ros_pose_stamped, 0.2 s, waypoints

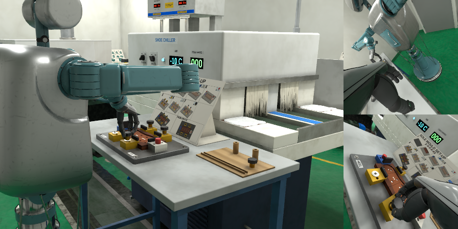R 362 -60 84, 0 1 -100, 99 13 0, 27, tips 13 25 124, 24 67 125, 6 67 125. L 419 423 152, 0 0 -100, 43 90 0, 64, tips 15 -7 124, 21 -87 126, 4 -86 125. Base. Camera -454 -997 442, 74 64 -23, 66 -75 1
right_pose: {position: {x: 0.3616, y: -0.0596, z: 0.0841}, orientation: {x: -0.661, y: -0.751, z: -0.002, w: 0.002}}
right_gripper: {position: 0.0269}
right_thumb: {thumb_x: 0.0135, thumb_y: 0.0254, thumb_z: 0.1243}
right_index: {index_x: 0.0239, index_y: 0.0674, index_z: 0.1252}
right_middle: {middle_x: 0.0058, middle_y: 0.0672, middle_z: 0.1248}
left_pose: {position: {x: 0.4190, y: 0.4232, z: 0.1520}, orientation: {x: -0.221, y: -0.975, z: -0.001, w: 0.002}}
left_gripper: {position: 0.0644}
left_thumb: {thumb_x: 0.0150, thumb_y: -0.0069, thumb_z: 0.1244}
left_index: {index_x: 0.0211, index_y: -0.0866, index_z: 0.1257}
left_middle: {middle_x: 0.0039, middle_y: -0.0861, middle_z: 0.1252}
base: {forward: 0.0000, left: 0.0000, turn_left: 0.000}

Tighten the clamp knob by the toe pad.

right_pose: {position: {x: 0.3618, y: -0.0599, z: 0.0841}, orientation: {x: -0.673, y: -0.740, z: -0.001, w: -0.002}}
right_gripper: {position: 0.0302}
right_thumb: {thumb_x: 0.0146, thumb_y: 0.0240, thumb_z: 0.1243}
right_index: {index_x: 0.0239, index_y: 0.0697, index_z: 0.1252}
right_middle: {middle_x: 0.0058, middle_y: 0.0702, middle_z: 0.1248}
left_pose: {position: {x: 0.4188, y: 0.4228, z: 0.1523}, orientation: {x: -0.220, y: -0.975, z: -0.001, w: 0.002}}
left_gripper: {position: 0.0646}
left_index: {index_x: 0.0212, index_y: -0.0870, index_z: 0.1258}
left_middle: {middle_x: 0.0039, middle_y: -0.0857, middle_z: 0.1253}
